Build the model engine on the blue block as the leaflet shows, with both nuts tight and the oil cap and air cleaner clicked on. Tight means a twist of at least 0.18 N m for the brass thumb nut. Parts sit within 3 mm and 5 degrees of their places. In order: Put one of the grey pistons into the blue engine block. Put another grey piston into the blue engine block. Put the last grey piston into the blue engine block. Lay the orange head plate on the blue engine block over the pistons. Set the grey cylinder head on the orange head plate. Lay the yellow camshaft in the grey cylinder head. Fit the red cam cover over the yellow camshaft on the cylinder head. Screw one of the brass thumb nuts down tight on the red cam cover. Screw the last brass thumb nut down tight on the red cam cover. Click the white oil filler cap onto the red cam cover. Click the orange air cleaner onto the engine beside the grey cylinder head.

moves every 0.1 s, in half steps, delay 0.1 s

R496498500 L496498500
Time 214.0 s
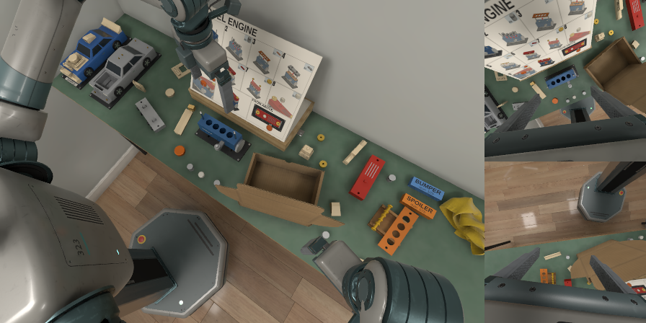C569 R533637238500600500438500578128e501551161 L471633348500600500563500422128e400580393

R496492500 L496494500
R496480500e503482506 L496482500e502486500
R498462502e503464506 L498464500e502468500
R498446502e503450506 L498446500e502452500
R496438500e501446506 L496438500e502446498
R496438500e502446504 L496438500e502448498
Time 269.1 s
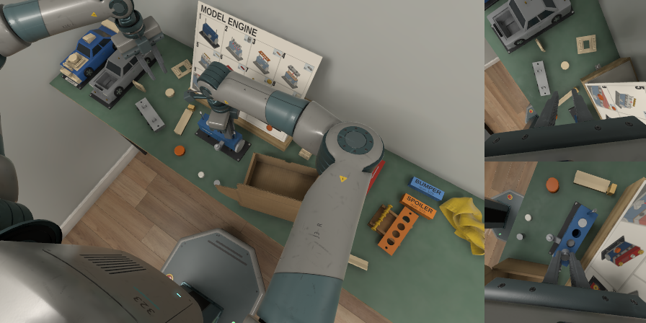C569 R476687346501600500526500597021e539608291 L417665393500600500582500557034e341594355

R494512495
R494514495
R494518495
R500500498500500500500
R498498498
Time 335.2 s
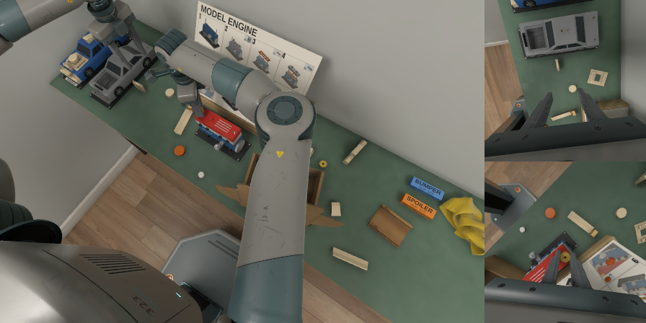C569 R452678362500600500502500600023e511599302 L396665408500600500557500582064e333596350

R500498498500640500500
R500498498500640500500
R500498498500640500500
R500498498500640500500
R500498498500640500500
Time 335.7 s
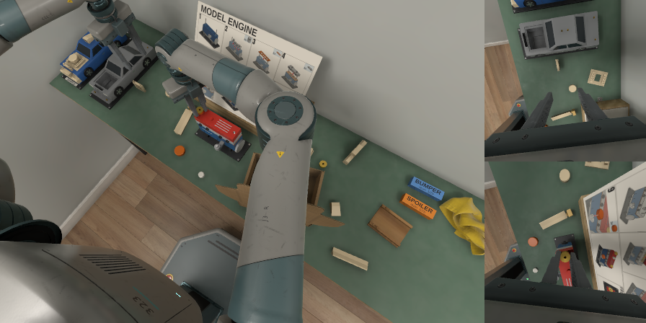C569 R452678362500600500589500546023e511599302 L396665408500600500557500582064e333596350

R500498498500640500500
R500496498500640500500e490510503
R500496498500640500500
R500498498500642500500
R500498498500640500500
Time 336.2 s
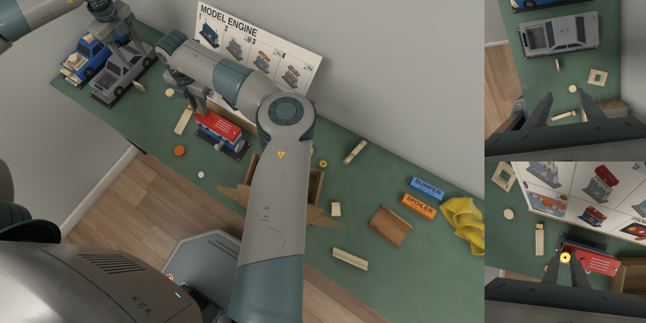C569 R452678362500600500583500445023e511600302 L396665408500600500557500582064e333595350

R498498498500640500500
R498498498500640500500
R498496498500640500500
R498496498500618500500
R500496498500574500500
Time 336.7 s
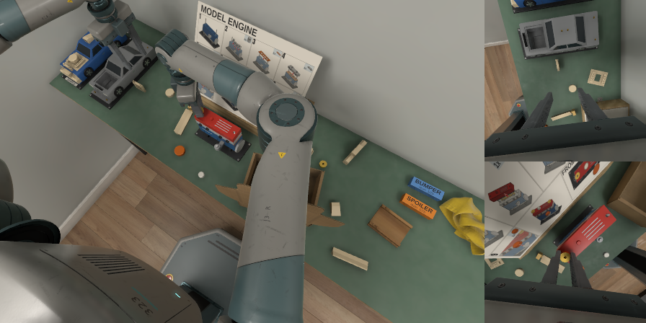C569 R452678362500600500492500400023e511600302 L396665408500600500557500582064e333595350

hold
hold
hold
hold
R498496498500452500511
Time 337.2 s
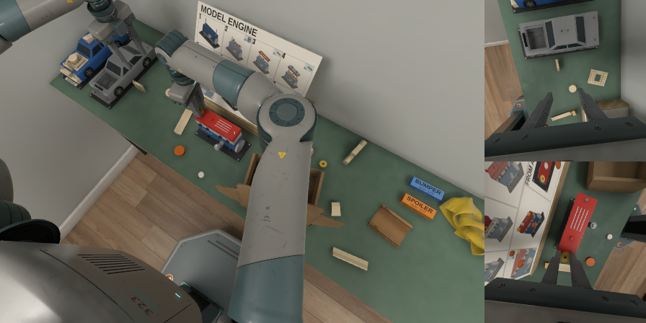C569 R452678362500600500460500408023e511600302 L396665408500600500557500582064e333595350

R498496498500404500500
R498496498500370500500
R500498496500362500500
R502498496500360500500
R502498496500360500500
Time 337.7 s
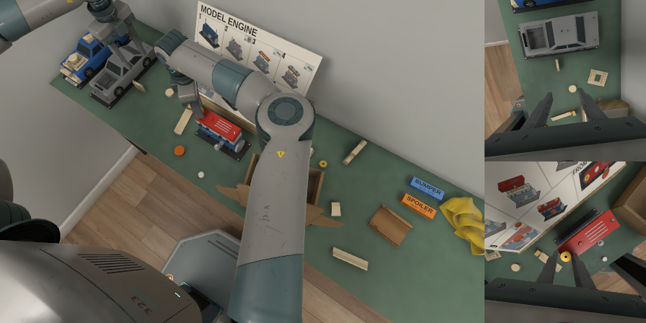C569 R451678363500600500524500403034e511600302 L396665408500600500557500582064e333595350

R502498496500360500500
R500498496500360500500
R500498498500360500500
R500498498500360500500
R500498496502360500500
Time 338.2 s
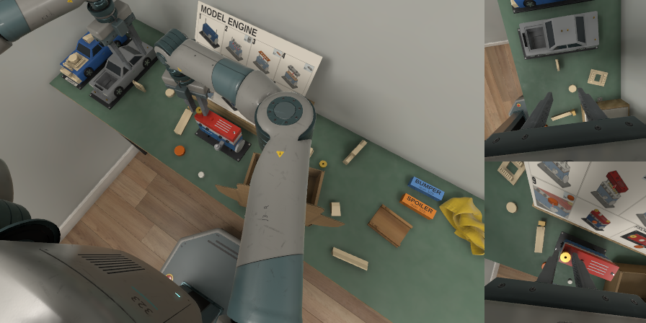C569 R451678363500600500597500475034e511599302 L396665408500600500557500582064e333595350

R500496496502360502500
R502496496500360502500
R502498496500360500500
R500498496500360500500
R500498496500360500500
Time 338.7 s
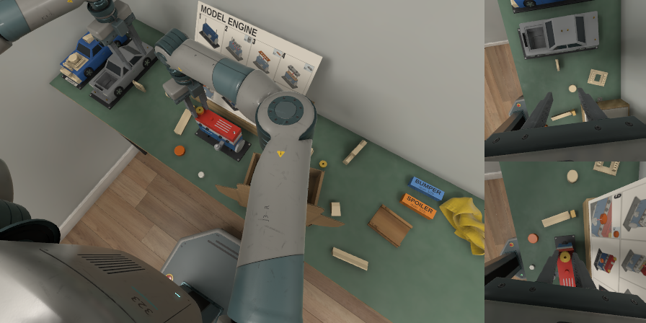C569 R452677363500600500569500572034e511599302 L396665408500600500557500582064e333595350

R500498496500360500500
R500498496500360500500
R500498498500360500500
R500498498500360500500
R500498496500360500500
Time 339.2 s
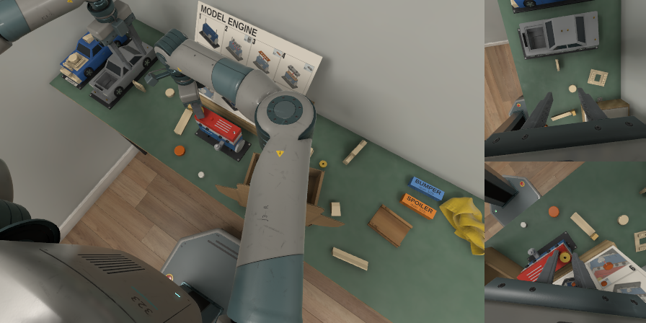C569 R451678363500600500470500595034e511599302 L396665408500600500557500582064e333595350

R502498496500360500500
R502498496500360500500
R502498496500360500500
R500498496500366500500
R500498496500436500500
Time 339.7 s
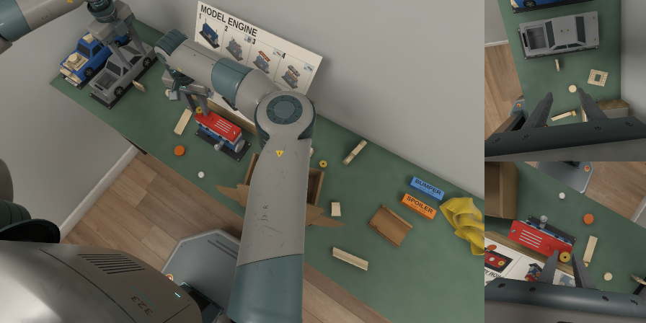C569 R451678363500600500402500520034e511599302 L396665408500600500557500582064e333595350

R500498496500528500483
R500498496500602500500
R500498496500632500500
R498498496500640500500
R498498496500640500500
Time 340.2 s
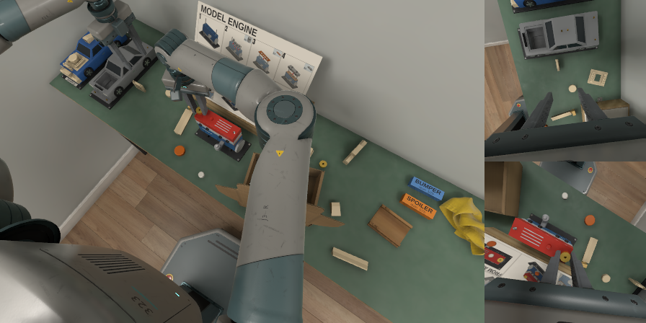C569 R452678363500600500406500535025e511599302 L396665408500600500557500582064e333595350

R498498498500640500500
R498498498500640500490
R498498498500640500500
R498498498500640500500
R498496498500640500500
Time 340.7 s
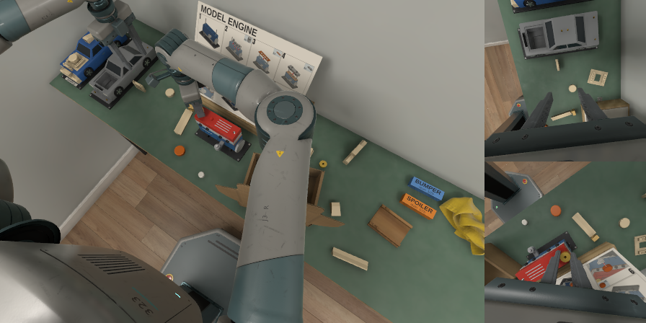C569 R452678362500600500485500599025e511599302 L396665408500600500557500582064e333595350

R498496498500640500500
R498498498500640500500
R498498498502640500500
R498498498502640500500e494512501
R498498498502640500500
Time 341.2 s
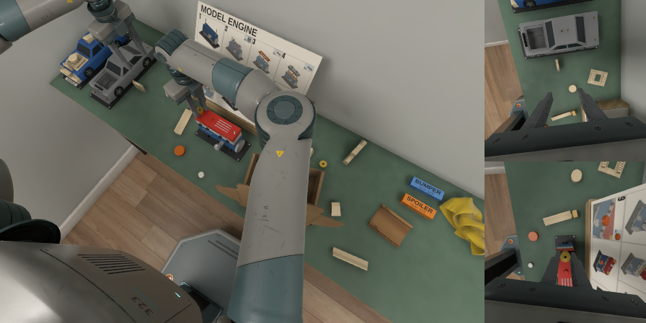C569 R452678362500600499580500561025e511599302 L396665408500600500557500582064e333595350

R498496498500640500500
R500496498500640500500
R500496498500640500500
R500498498500640498500
R500498498500640498500
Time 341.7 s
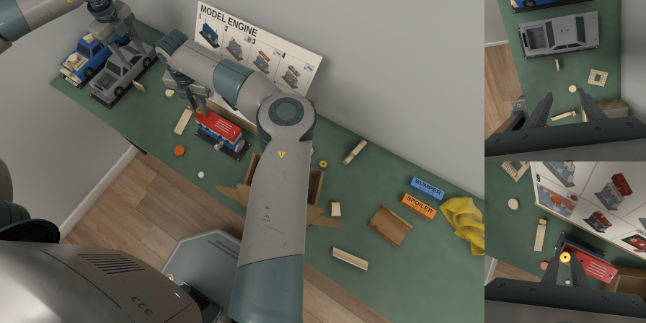C569 R452678362500600500592500460025e511600302 L396665408500600500557500582064e333595350

R500496498500640498500
R500496498500640500500
R500496498500640500500
R500496498500640500500
R500496498500582500500
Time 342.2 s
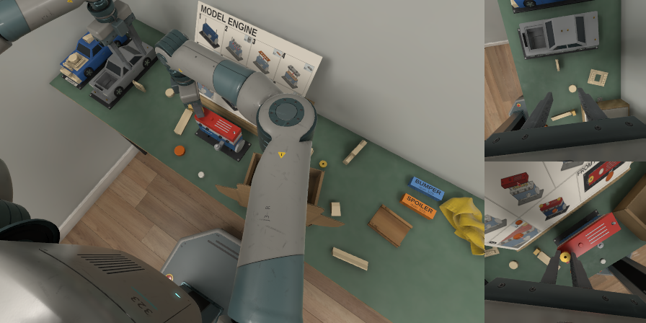C569 R451678362500600500509500400025e511600302 L396665408500600500557500582064e333595350

R500496498500490500500
R500496498500410500510
R500496498500372500509
R500498496500362500500
R500498496500360500500
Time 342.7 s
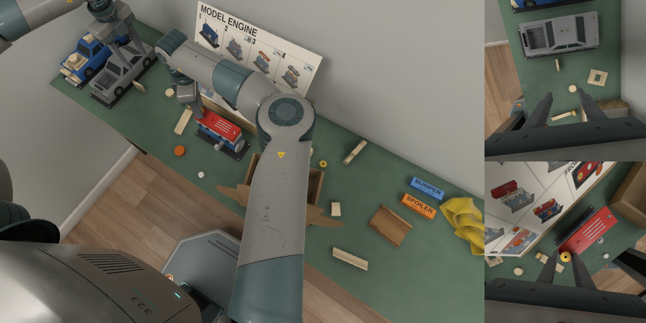C569 R451678363500600500516500401034e511600302 L396665408500600500557500582064e333595350

R502498496500360500500
R502498496500360500500
R500498496502360500500
R500498496502360500500
R500498498500360500500
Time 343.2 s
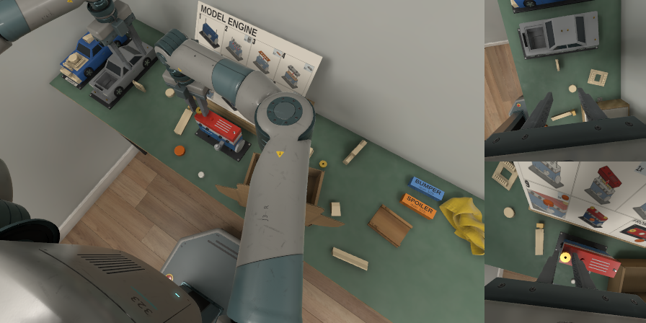C569 R451678363500600500594500466034e511600302 L396665408500600500557500582064e333595350

R500498496500360500500
R500498496500360500500
R502498496500360500500
R502496498500360500500
R500496496500360500500
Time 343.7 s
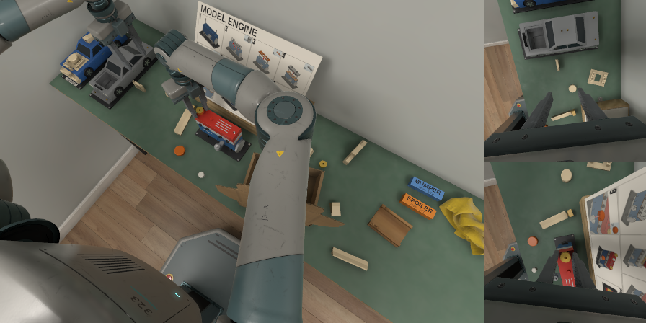C569 R451678363500600500575500566034e511599302 L396665408500600500557500582064e333595350

R500498496500360500500
R500498496500360500500
R502498496500360500500
R500498496500360500500
R500498496500360500500
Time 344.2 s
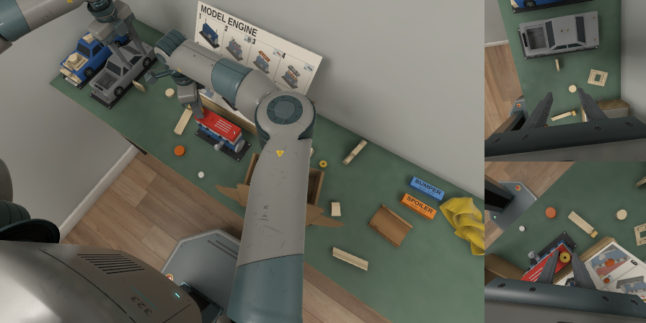C569 R451678363500600500478500598034e511599302 L396665408500600500557500582064e333595350

R500498496500360500500
R500498498500360500500
R500498498500360500500
R500498496500360500500
R500498496500382500500
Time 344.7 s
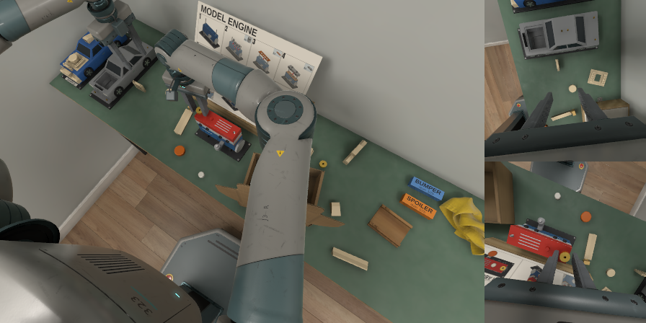C569 R451678363500600500404500528034e511599302 L396665408500600500557500582064e333595350

R502498496500426500500
hold
hold
hold
hold
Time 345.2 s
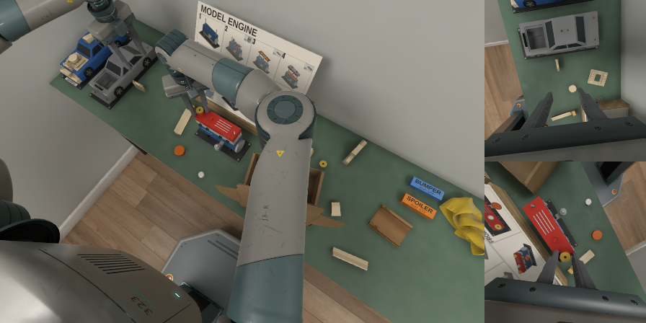C569 R451678363500600500403500475034e511599302 L396665408500600500557500582064e333595350

R500498496500548500483
R500498496500594500500
R500498496500628500500
R500498496500636500500
R500498496500640500500
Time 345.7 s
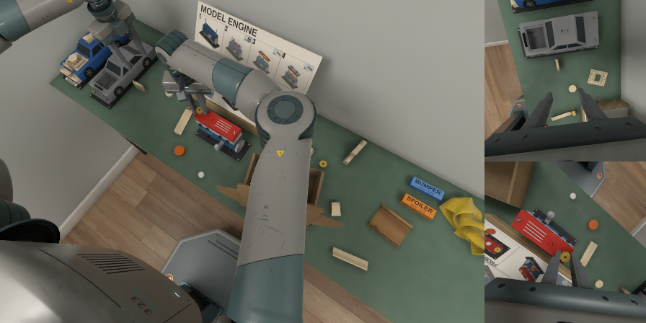C569 R452678363500600500402500519024e511599302 L396665408500600500557500582064e333595350

R498498498500640500500
R498498498500640500490
R500498498500640500500
R500498498500640500500
R500498498500640500500
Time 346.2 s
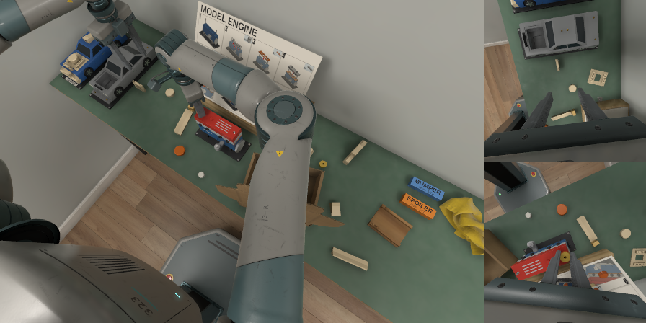C569 R452678362500600500469500595023e511599302 L396665408500600500557500582064e333595350

R500498498500640500500
R500498498500642500500
R500498498500642500500e496510500
R500498498500640500500
R500498498500640500500
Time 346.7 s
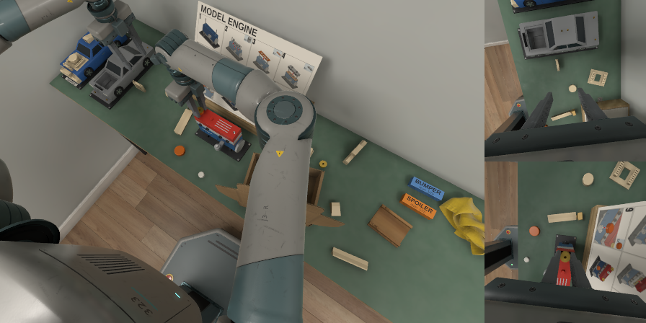C569 R452678362500600500568500573023e511599302 L396665408500600500557500582064e333595350

R500498498500640500500
R500498498500640498500
R500498498500640498500
R500498498500640498500
R500498498500640498500
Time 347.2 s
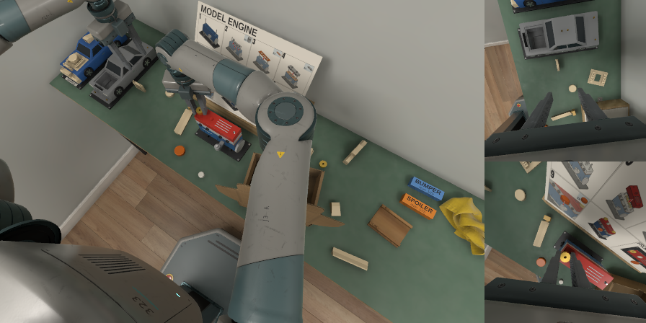C569 R452678362500600500597500476023e511600302 L396665408500600500557500582064e333596350

R500498498500640498500
R500498498500640500500
R500496498500640500500
R500496498500640500500
R500496498500634500500
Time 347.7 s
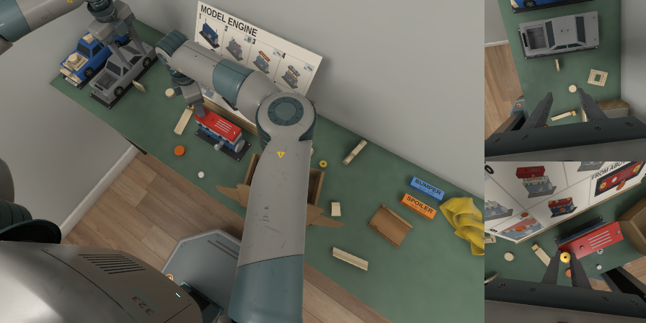C569 R452678362500600500526500403023e511600302 L396665408500600500557500582064e333596350

R500496498500564500500
R500496498500472500511
R500496498500400500500
R500498496500370500500
R500498496500362500500
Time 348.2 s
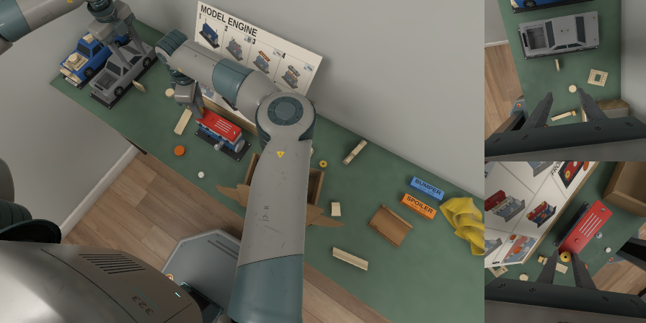C569 R451678363500600500500500400034e511599302 L396665408500600500557500582064e333596350

R500498496500360500500
R500498496502360500500
R500498496502360500500
R502498496500360500500
R502498498500360500500
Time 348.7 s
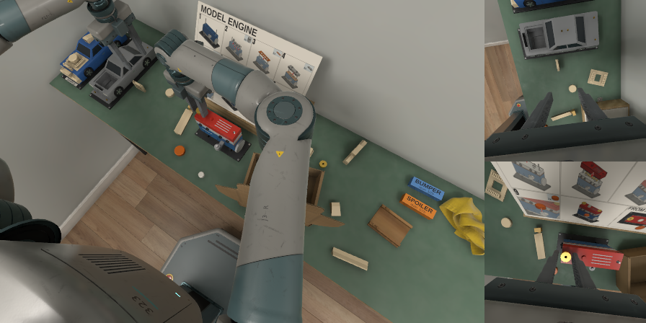C569 R451678362500600500587500451034e511599302 L396665408500600500557500582064e333596350

R500498498500360500500
R500498496500360500500
R500498496500360500500
R502498496500360500500
R502498496500360502500
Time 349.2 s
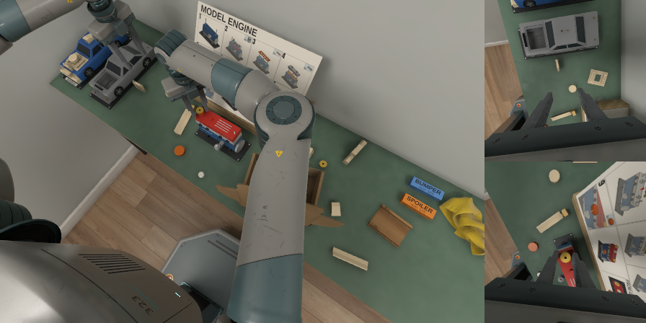C569 R451678363500600500585500552034e511599302 L396665408500600500557500582064e333596350

R502498496500360502500
R500498496500360500500
R500498496500360500500
R498496498500360500500
R500496498500360500500
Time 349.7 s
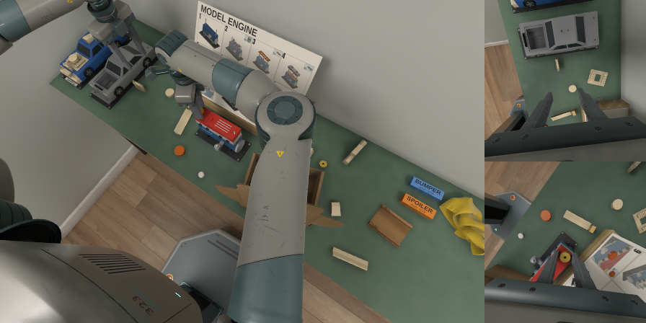C569 R451678362500600500495500600034e511599302 L396665408500600500557500582064e333596350

R500496496500360500500
R502498496500360500500
R502498496500360500500
R500498496500360500500
R500498496500360500500
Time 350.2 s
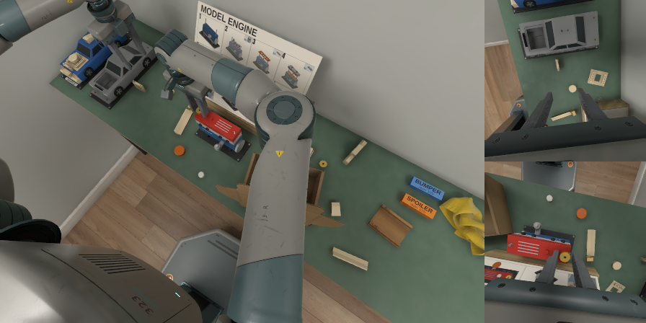C569 R451678363500600500410500544034e511599302 L396665408500600500557500582064e333596350

R500498496500420500500
R500498498500510500500
R500498498500590500483
R500498496500628500500
R500498496500638500500
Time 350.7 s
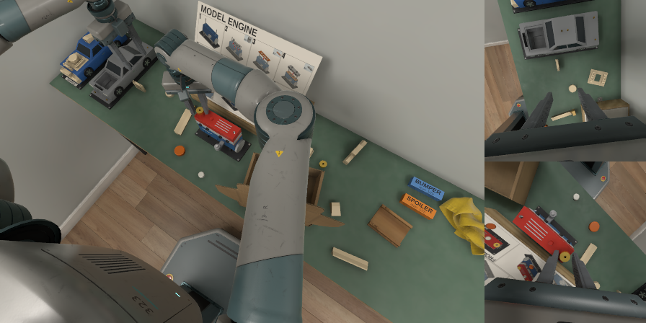C569 R451678363500600500401500511033e511599302 L396665408500600500557500582064e333596350

R498498496500640500500
R498498496500640500500
R498498496502640500500
R498498496502640500490
R498498496500640500500
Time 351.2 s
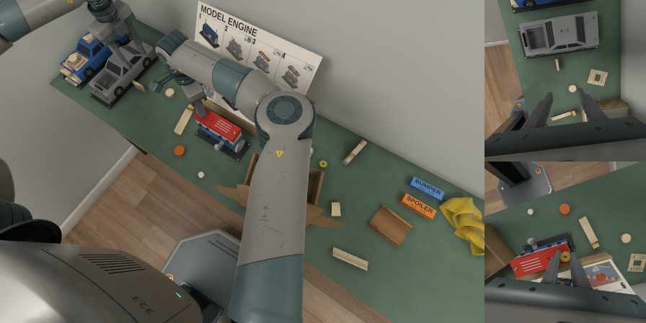C569 R452678363500600500461500592023e511599302 L396665408500600500557500582064e333596350

R498498498500640500500
R498498498500640500500
R498498498502640500500
R498498498502640500500e496512500
R498498500502640500500
